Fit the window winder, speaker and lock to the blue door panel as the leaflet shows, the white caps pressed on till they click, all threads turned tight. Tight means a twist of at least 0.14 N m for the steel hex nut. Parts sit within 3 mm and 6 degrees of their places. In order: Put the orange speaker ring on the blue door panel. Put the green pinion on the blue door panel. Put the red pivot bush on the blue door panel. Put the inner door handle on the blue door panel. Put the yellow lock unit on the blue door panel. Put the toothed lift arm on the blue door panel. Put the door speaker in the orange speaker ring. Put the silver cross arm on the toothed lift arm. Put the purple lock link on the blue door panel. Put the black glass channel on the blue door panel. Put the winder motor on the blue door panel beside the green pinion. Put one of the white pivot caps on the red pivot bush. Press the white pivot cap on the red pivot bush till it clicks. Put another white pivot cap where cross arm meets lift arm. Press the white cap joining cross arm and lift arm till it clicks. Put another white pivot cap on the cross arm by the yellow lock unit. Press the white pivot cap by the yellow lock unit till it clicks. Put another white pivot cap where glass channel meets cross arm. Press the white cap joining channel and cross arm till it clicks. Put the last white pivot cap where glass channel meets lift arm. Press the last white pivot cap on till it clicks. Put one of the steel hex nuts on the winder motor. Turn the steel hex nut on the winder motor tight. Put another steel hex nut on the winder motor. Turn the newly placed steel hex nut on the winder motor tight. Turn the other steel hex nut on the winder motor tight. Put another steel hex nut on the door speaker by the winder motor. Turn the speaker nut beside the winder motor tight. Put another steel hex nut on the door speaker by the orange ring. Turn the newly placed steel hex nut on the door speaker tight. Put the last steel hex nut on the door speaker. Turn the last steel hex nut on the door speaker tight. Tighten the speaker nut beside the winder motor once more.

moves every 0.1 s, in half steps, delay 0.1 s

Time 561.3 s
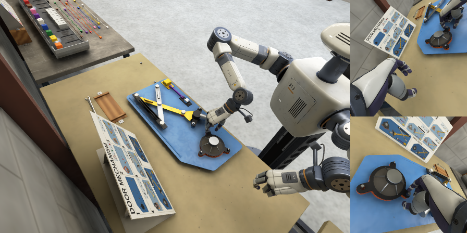C550 R561689390499600500404499473019t515526624i514577627m507544574r490540566l478539559e564618476 L594663311500600501598500482047t515484624i524422625m506422625r490459566l479461560e688638268

R509500522i501488498
R510500514i502487498
R509500502i502490498
R506500492i500497500
R502502485i499502501
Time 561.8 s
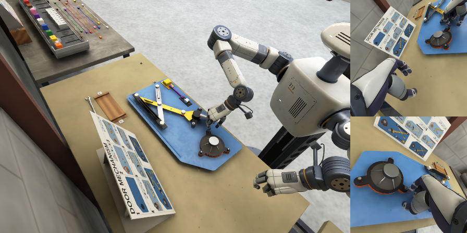C550 R562689394499600500404499473013t515526624i516564624m507544574r490540566l478539559e564618478 L594663311500600500598500482047t515484624i524422625m506422625r490459566l479461560e688638268

R498500480i499503501
R494500475i499505501
R491500471i499507501
R489502476i499510502
R487502485i499512503
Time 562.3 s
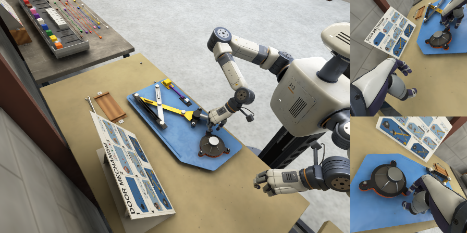C550 R562689388500600500404500473011t515526624i516559623m507544574r490540566l478539559e563619472 L595663311500600500598500482047t515484624i524422625m506422625r490459566l479461560e688638268

R487500498i498514503
R492500509i499510501
R497500518i499505500
R502500520i499501500
R505502524i499498500e504494522
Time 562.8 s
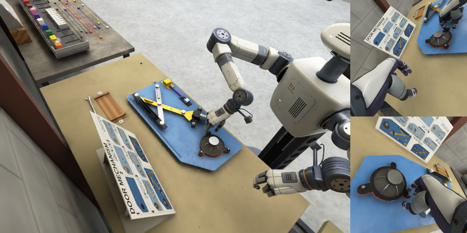C550 R560689389500600500404499473019t515526624i515576626m507544574r490540566l478539559e564619475 L594663311500600500598500482047t515484624i524422625m506422625r490459566l479461560e688638268

R508502525i500494499
R509502522i500491499
R510500514i501489499
R509500502i501490499
R506498492i501495499
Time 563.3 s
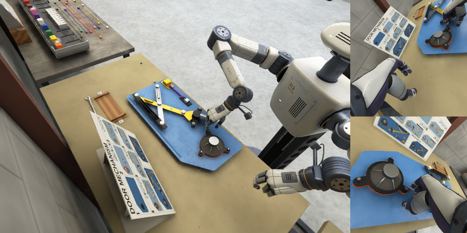C550 R562690394500600500404500473015t515526624i514569626m507544574r490540566l478539559e565618478 L594663311500600500598500482047t515484624i524422625m506422625r490459566l479461560e688638268

R502500485i500499500
R498500480i500501500
Ri500504501
hold
R496500493i499509502
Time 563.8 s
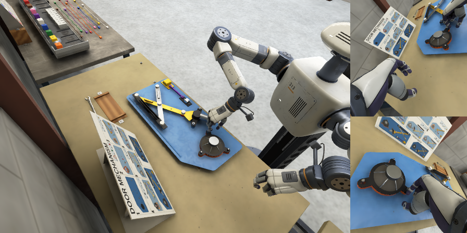C550 R563690391500600500404500473011t515526624i516561624m507544574r490540566l478539559e564618475 L594663311500600500598500482047t515484624i524422625m506422625r490459566l479461560e688638268

Ri499510502
Ri499511502
R496502499i499512502
R494502494i498513502
R491502484i498514502
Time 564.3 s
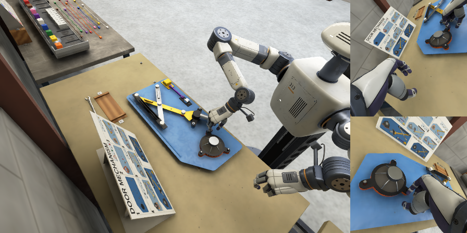C550 R563689391500600500404500473012t515526624i516562624m507544574r490540566l478539559e564618474 L595663311500600500598500482047t515484624i524422625m506422625r490459566l479461560e688638268

R485502479i498515502
R484502482i498517502
R483502493i498518502
R489502505i498512501
R496500516i500497500
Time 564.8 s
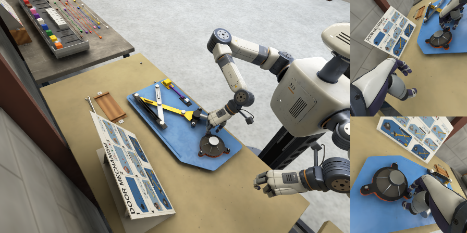C550 R561690388500600500404500473020t515526624i514577626m507544574r490540566l478539559e563619472 L594664311500600501598500482047t515484624i524422625m506422625r490459566l479461560e688638268

R502500520i501490499
R504500522i501489499
R507502523i501489499
R511502522i501488498e504496520
R514500519i501487498e504494513
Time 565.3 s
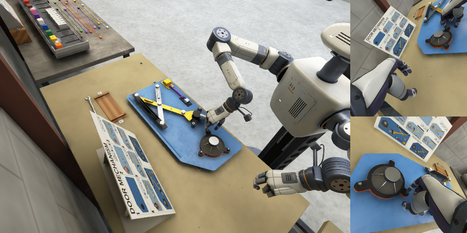C550 R561690393499600500404499473018t515526624i514573626m507544574r490540566l478539559e564619478 L594664311500600501598500482047t515484624i524422625m506422625r490459566l479461560e688638268

R512500507i501488498e502492501
R506500494i501493499e500494492
R502500485i500501501e497498484
R498500480i499504501
R496500478i499505501
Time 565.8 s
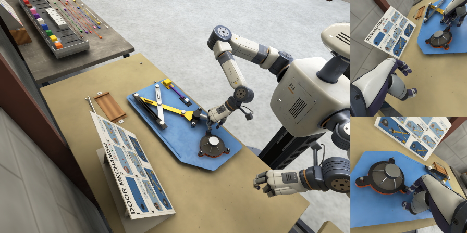C550 R563690392500600500404500473012t515526624i515562625m507544574r490540566l478539559e564618476 L594663311500600500598500482047t515484624i524422625m506422625r490459566l479461560e688638268

R492500473i499507501
R489500476i499509502
R486502481i499511502
R488502493i499514502
R491502505i498512501
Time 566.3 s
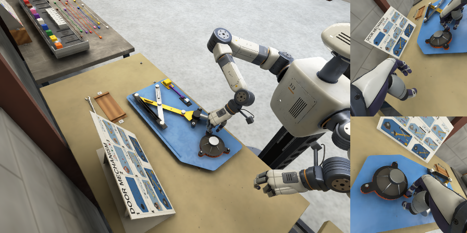C550 R561690387500600500404500473013t515526624i516565625m507544574r490540566l478539559e563619472 L594663311500600500598500482047t515484624i524422625m506422625r490459566l479461560e688638268

R496500516
R502500520i499499500
R504500522i500495500
R504502522i500491500
R506502521i501489499
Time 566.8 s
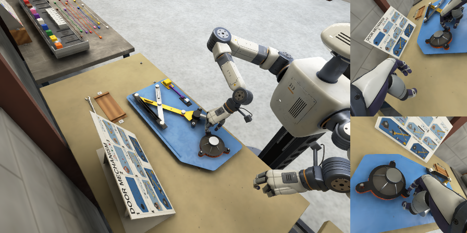C550 R561690391499600500404499473020t515526624i514577626m507544574r490540566l478539559e564619476 L594664311500600501598500482047t515484624i524422625m506422625r490459566l479461560e688638268

R510502518i501487498
R512500511i502486498
R507500504
R504500499i500498500
R503500497i500504500
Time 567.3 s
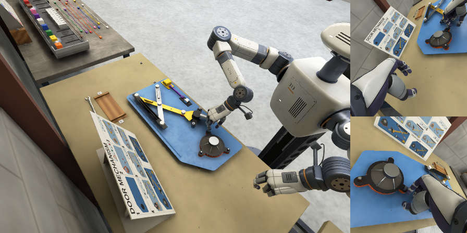C550 R562690394499600500404499473012t515526624i516562625m507544574r490540566l478539559e564619478 L594663311500600500598500482047t515484624i524422625m506422625r490459566l479461560e688638268

R502500491
R500500487
R499500482i499502501
R496500478i499504501e497496478
R494500475i499506502e497494478
